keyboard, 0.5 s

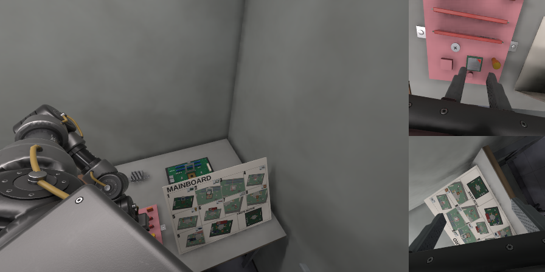R 262 645 73, -6 51 86, -16 84 -51, 110. L -242 728 226, 3 100 -1, 97 -3 25, 34. Base. Head 34 43. Camera 1624, 0 69 73, 100 0 0

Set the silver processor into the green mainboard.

L> d1 f40 s9 q4 j1
